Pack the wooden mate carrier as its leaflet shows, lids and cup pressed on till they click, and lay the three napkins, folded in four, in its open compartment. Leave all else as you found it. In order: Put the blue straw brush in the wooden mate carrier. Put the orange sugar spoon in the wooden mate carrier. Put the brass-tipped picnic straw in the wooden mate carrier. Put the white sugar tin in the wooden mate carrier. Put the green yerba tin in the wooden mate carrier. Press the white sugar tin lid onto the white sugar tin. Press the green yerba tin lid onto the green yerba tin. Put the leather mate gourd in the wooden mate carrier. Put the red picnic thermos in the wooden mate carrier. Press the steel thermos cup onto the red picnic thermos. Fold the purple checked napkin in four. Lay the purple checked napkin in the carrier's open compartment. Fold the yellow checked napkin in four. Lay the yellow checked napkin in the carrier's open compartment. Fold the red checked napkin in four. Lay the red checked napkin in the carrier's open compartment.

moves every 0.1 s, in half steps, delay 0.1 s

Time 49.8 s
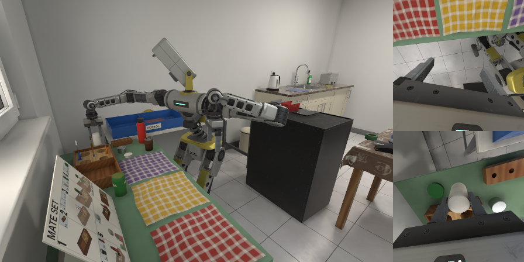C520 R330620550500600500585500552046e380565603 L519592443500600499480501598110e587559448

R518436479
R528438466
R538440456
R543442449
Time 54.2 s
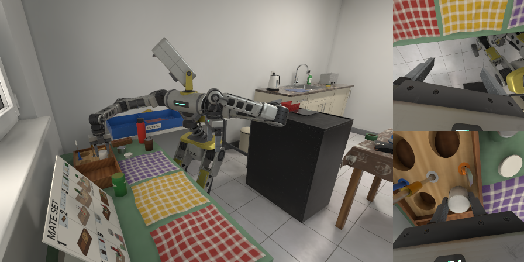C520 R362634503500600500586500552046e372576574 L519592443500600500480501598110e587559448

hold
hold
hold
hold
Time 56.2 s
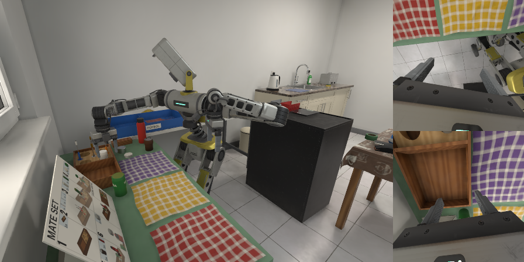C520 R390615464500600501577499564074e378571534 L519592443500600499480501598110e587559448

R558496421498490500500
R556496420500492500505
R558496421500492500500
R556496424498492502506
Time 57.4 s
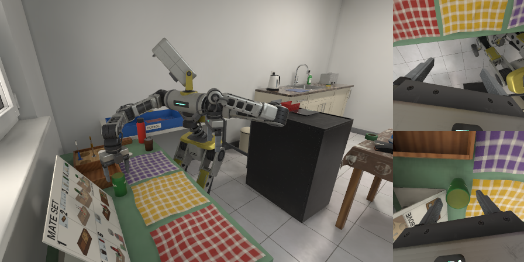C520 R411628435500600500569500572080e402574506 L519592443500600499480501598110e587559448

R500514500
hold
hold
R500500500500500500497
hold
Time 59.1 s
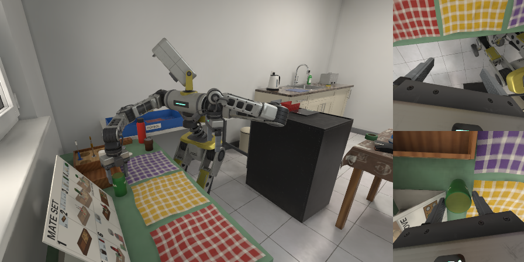C520 R411630435500600500569500572061e402575506 L519592443500600500480501598110e587559448

R500500500500500500497
R500500500500500500497
R500500500500500500497
R500500500500500500497
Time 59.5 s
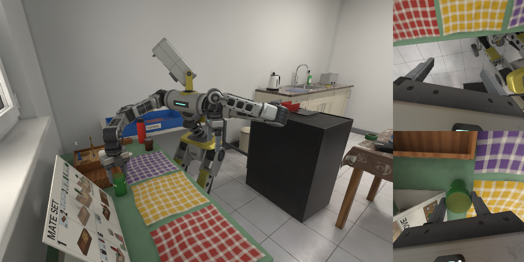C520 R411630435500600500569500572055e402575506 L519592443500600500480501598110e587559448

hold
R500500500500500500497
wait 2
R500488500
R500474500
R500456500
R500444500
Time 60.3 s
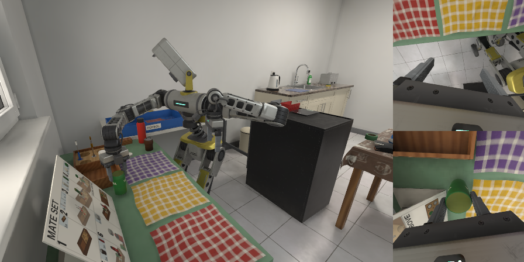C520 R411625435500600500569500572055e402572506 L519592443500600500480500598110e587559448

R498436502
R493436505
R477446516500502500500
R458460529500504500500
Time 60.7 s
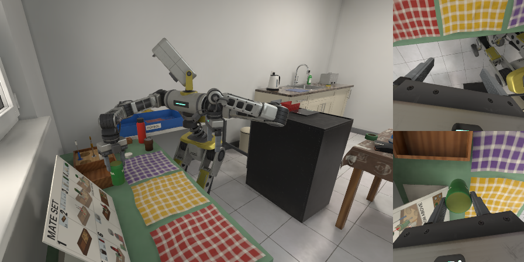C520 R409612436500600500569500572055e399566507 L519592442500600500480500598110e587559448

R440480540500506500500
R429492549500508500500
R426500552500508500500
R426500552500508500500
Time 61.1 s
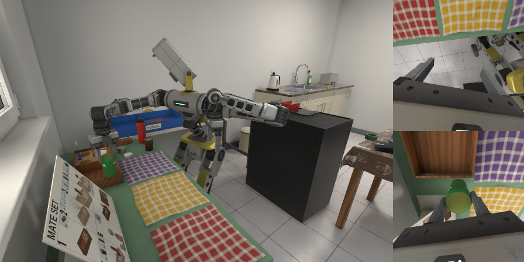C520 R396609445500600500573500569055e391566515 L519592443500600500480500598110e587559448

R426500550500508500500
R426500550500508500500
R426500550500508500500
R426500552502508500500
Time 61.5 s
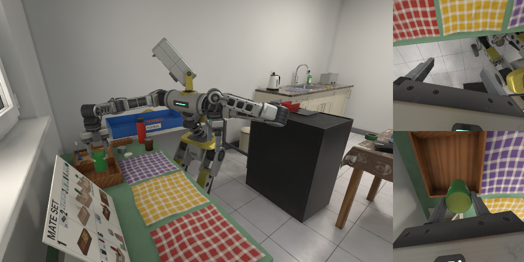C520 R378610458500600499577500564055e380567529 L519592443500600500480500598110e587559448

R426500552502508500500
R426498552500508500500
R426498550500508500500
R428500551500508500500
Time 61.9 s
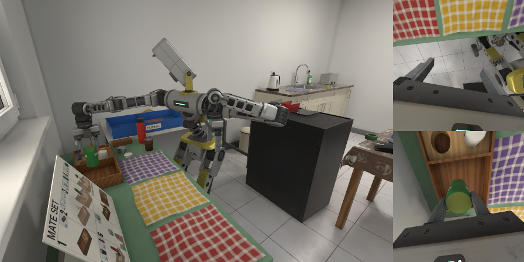C520 R364610468500600500580500560055e376567537 L519592443500600500480500598110e587559448

R437500550500506500500
R445500549500506500500
R451500548500506500500
R455500549500506500500
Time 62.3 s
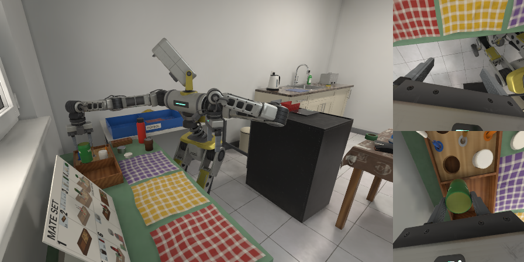C520 R350610480500600500584500555055e373566548 L519592443500600500480500598110e587559448

R457504547500506500500
R462508544
R474520532502502500500
R484530520
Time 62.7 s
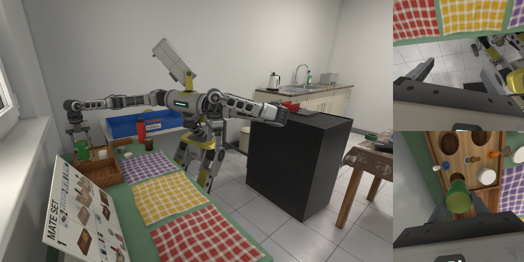C520 R342611489500600500585500553055e371567553 L519592443500600500480500598110e587559448

R492532509
R497524504
R500514500
hold
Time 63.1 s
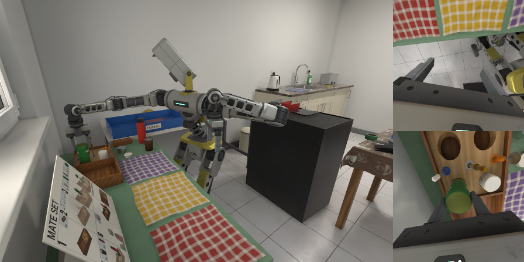C520 R341618490500600501585499552055e371569555 L519592443500600500480501598110e587559448

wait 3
R502500498
R503506496
R502514498
R500518500
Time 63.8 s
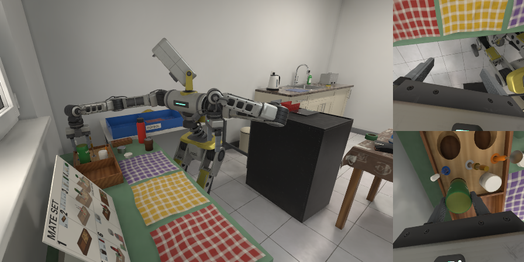C520 R341619490500600501585499552055e371570555 L519592443500600500480501598110e587559448

R500522500
R500524500
R500524500
R500522500
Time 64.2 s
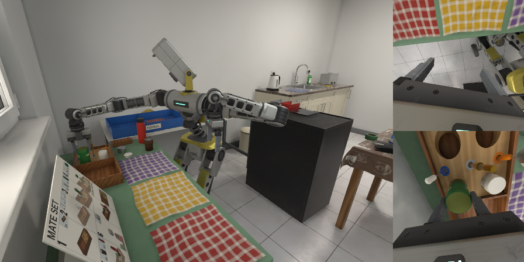C520 R341624490500600501585499552055e372572555 L519592443500600500480500598110e587559448

R502520500
R500516500
R500510500
hold
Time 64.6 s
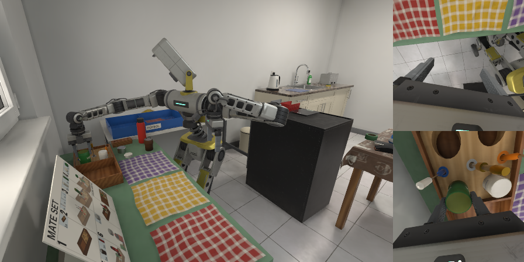C520 R341628490500600501585499552055e372573555 L519592443500600500480501598110e587559448

hold
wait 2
R500498500498500500519
hold
hold
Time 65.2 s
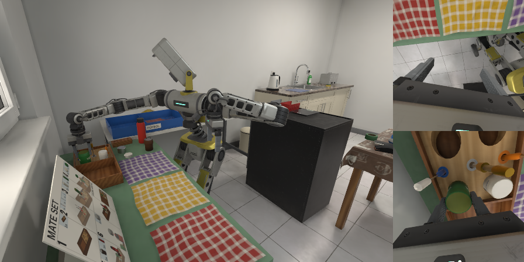C520 R341628490500600500585500552074e372573555 L519592443500600500480500598110e587559448

R500502500
hold
hold
hold
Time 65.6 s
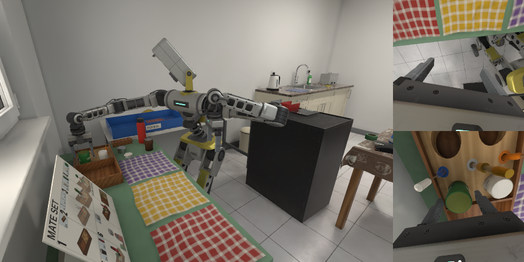C520 R341628490500600500585500552074e372573555 L519592443500600500480501598110e587559448

R500488500
R500476500
R500460500
R504448503
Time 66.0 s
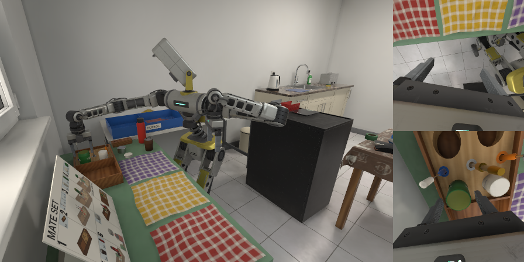C520 R341623490500600500585500552074e371572555 L519592443500600500480501598110e587559448

R516446511
R530454523500498500500
R552476539500494500500
R568496550500494500500
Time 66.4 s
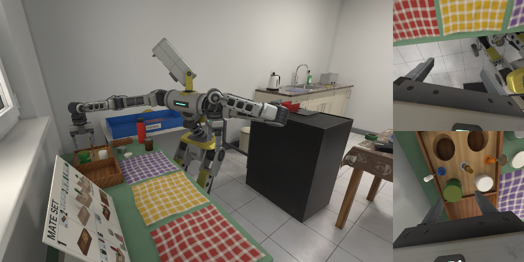C520 R346614493500600500585500553074e371569559 L519592442500600500480500598110e587559448

R578508556502494500500
R582510557502492498500
R583510559500492498500
R581510559500492498500
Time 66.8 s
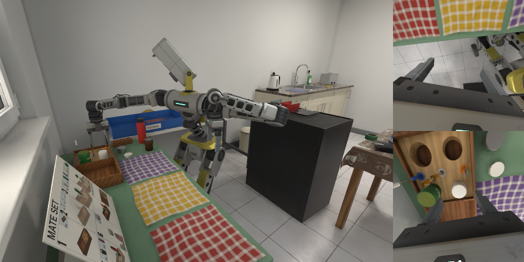C520 R365615507499600500581501558074e371569578 L519592442500600500480500598110e587559448

R577514558500492498500
R572518555500492498500
R560528551500490498500
R548540549500486498500
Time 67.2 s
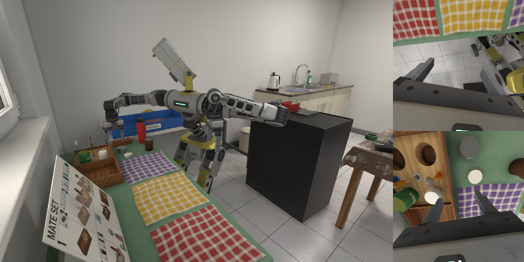C520 R381619519500600500577500564074e374569591 L519592443500600500480500598110e587559448

R539548545500484500500
R534552540500484500500
R524554528500488498500
R515554519500494498500
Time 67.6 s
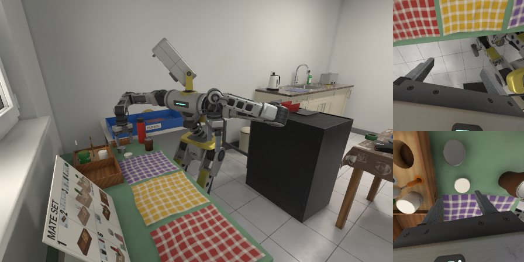C520 R388631527500600500570500572074e378569598 L519592443500600500480500598110e587559448

R507554509
R501554504
R500552500
R500550500
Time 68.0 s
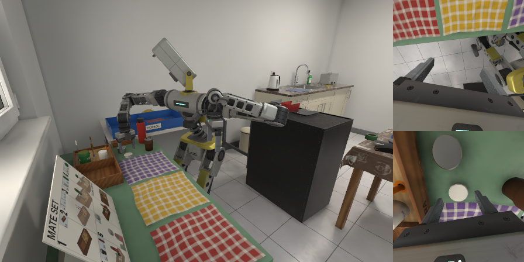C520 R389642528500600500569500572074e378571598 L519592443500600500480501598110e587559448

R500540500
R500528500
hold
R500504500
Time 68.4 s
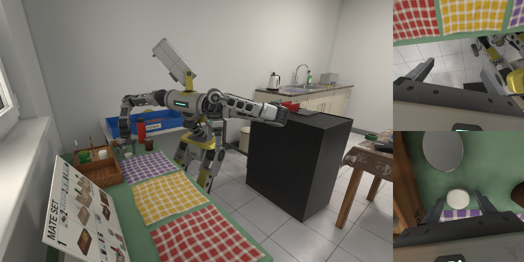C520 R389649528500600500569500572074e378573597 L519592443500600499480501598110e587559448

hold
hold
R500498500500500500493
hold
R500500500500500500493
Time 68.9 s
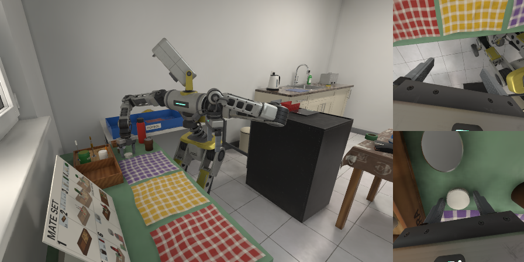C520 R389649528500600500569500572067e378573597 L519592443500600500480501598110e587559448

hold
R500500500500500500493
hold
R500500500500500500493
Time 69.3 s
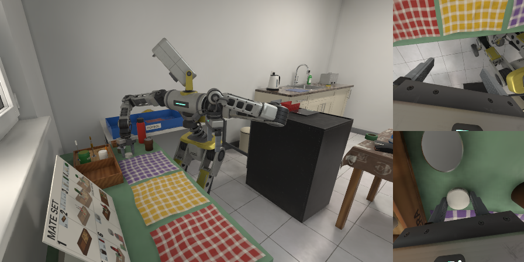C520 R389649528500600500569500572053e378573597 L519592443500600500480501598110e587559448

hold
hold
hold
R500490500500500500493
R500478500500500500504
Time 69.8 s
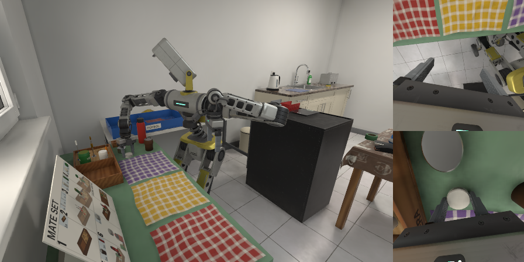C520 R389648528500600500569500572051e378573597 L519592443500600500480501598110e587559448

R500464500
R500454500
R498444500e500476502
R497440495
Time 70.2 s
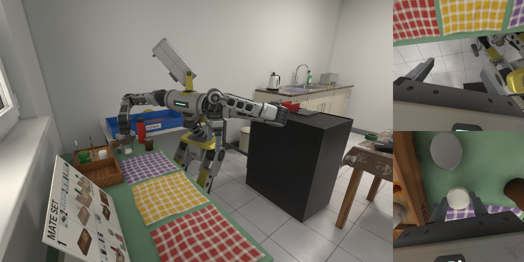C520 R389638528500600500569500572051e378570599 L519592443500600499480501598110e587559448

R492442488500502500500
R481446479502506500500
R468450462500510500500
R460456450500512500500
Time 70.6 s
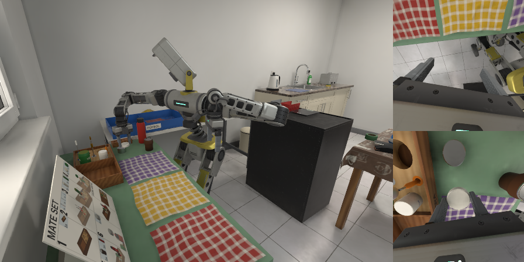C520 R385626524500600500572500569051e376568595 L519592443500600500480501598110e587559448

R456462448500514500500
R454468449500514500500
R453478453500514500500
R453488457500512502500
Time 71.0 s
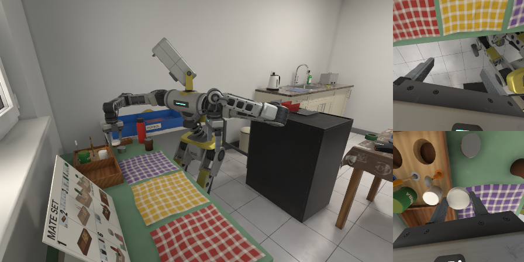C520 R375619513501600500579499561051e373570585 L519592443500600499480501598110e587559448

R452496461500512502500
R453502464500512500500
R459506469500512500500
R468510476500510502500
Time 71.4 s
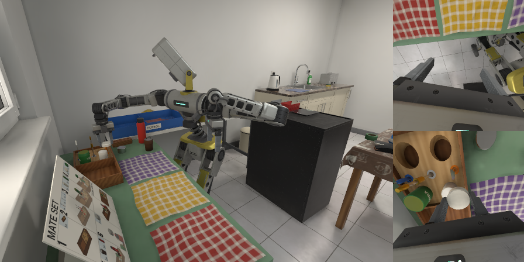C520 R365619505501600500584499554051e371571576 L519592443500600499480501598110e587559448

R478518484
R489524492
R494524497
R498520500
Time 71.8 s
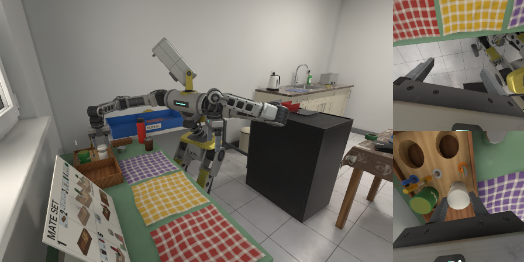C520 R362624503500600500585500552051e371573574 L519592443500600499480501598110e587559448

R500512500
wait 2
R500500500
hold
R500504498
R502506498
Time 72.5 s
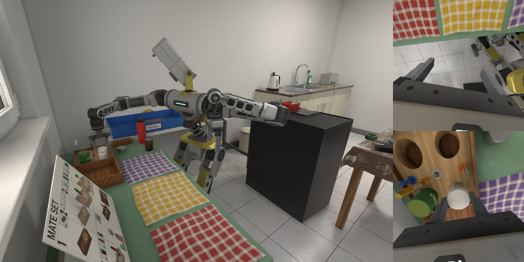C520 R362625503500600500585500552051e371573574 L519592443500600500480500598110e587559448

R500510498
R500510498
R500510500
R500510500
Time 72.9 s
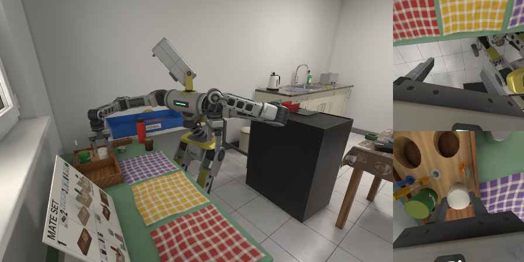C520 R362627502500600500585500552051e371574574 L519592443500600500480500598110e587559448

R500510500
R500510500
R500510500
R500512500
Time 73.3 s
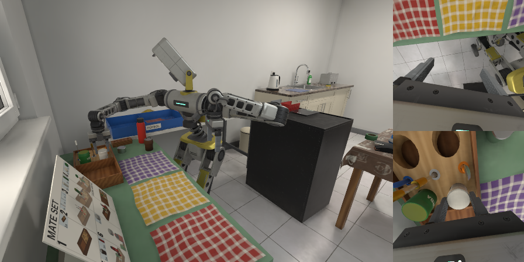C520 R362629502500600500585500552051e372575574 L519592443500600499480501598110e587559448

R500516500
R500520500
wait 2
R500524502
R500528502
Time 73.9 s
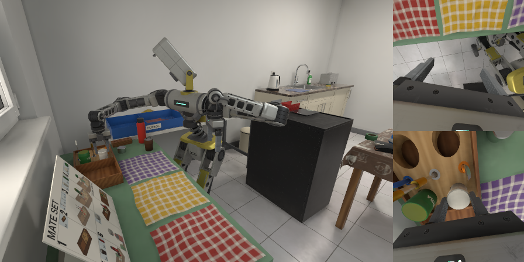C520 R362629502500600500585500552051e372575574 L519592443500600499480501598110e587559448

R500530502
R500530500
hold
R500524502
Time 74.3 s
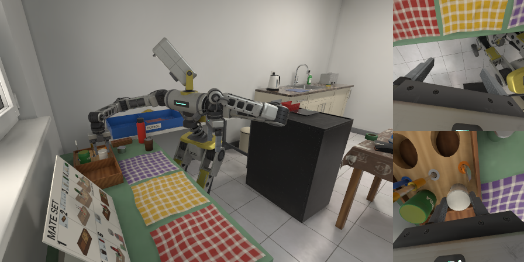C520 R362630502500600500585500552052e372575574 L519592443500600499480501598110e587559448

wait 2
R500520502
R500514502
R500510502
R500506502
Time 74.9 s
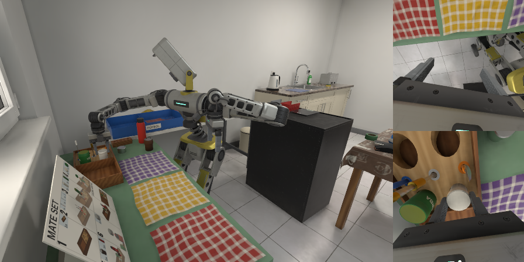C520 R362630502500600500585500552051e372575574 L519592443500600499480501598110e587559448

R500502502
R500496502
R500492500
R500490498
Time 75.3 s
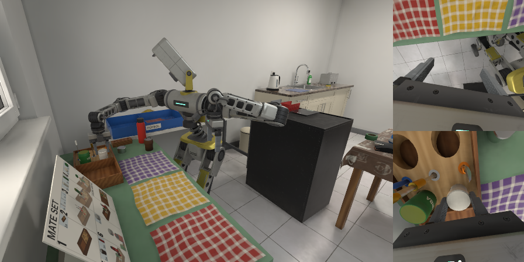C520 R362630503500600500585500552051e372575574 L519592443500600499480501598110e587559448

hold
R500496500
hold
hold
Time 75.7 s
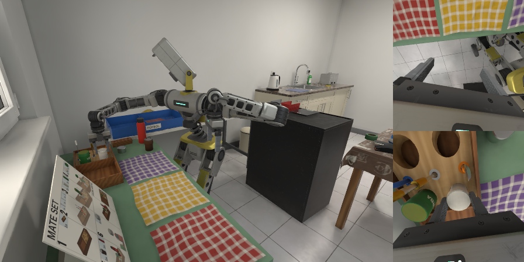C520 R362629502500600500585500552051e372575574 L519592443500600499480501598110e587559448

R500504500500500500490
R500510500
R502514500
R502514500
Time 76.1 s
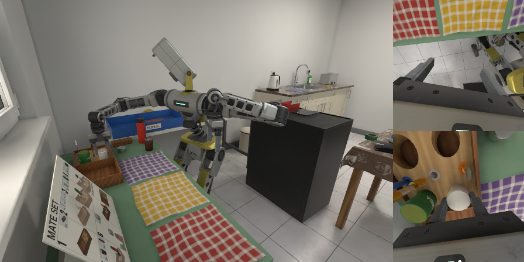C520 R362630502500600500585500552051e372575574 L519592443500600500480501598110e587559448

R502516500
R500522500
R500526500
R500532500
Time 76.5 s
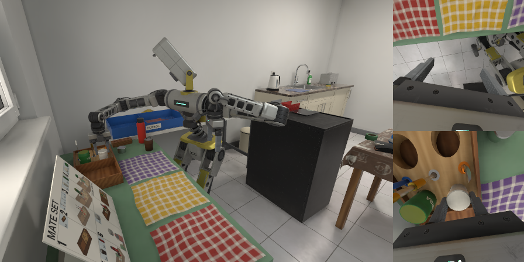C520 R362631503500600500585500552051e372575574 L519592443500600499480501598110e587559448

hold
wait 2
R502524500
R502516500
R502508500
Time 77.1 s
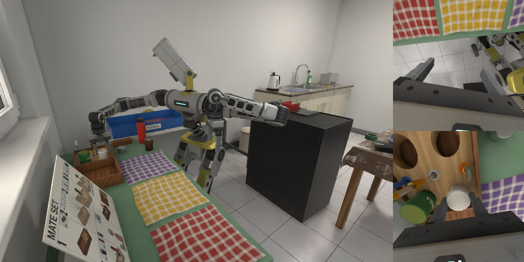C520 R362631502499600500585501552051e372575574 L519592443500600499480501598110e587559448

R502502500500500498521
R502500500
R500500500
hold
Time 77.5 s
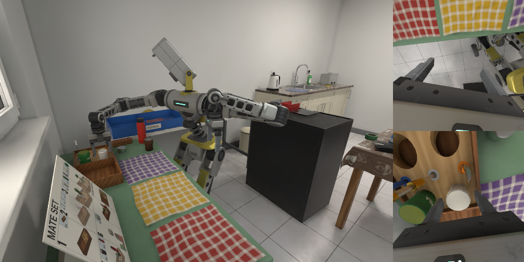C520 R362631502500600500585500552072e372575574 L519592443500600499480501598110e587559448

R500500500
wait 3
R500490500
R500476500e498486502
R500458500e496478499
R500444500
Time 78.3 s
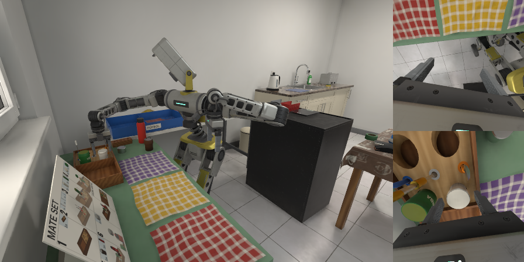C520 R362627502500600500585500552072e371573574 L519592443500600500480501598110e587559448

R500430500
R498418502500500500503
R495414503
R491416507
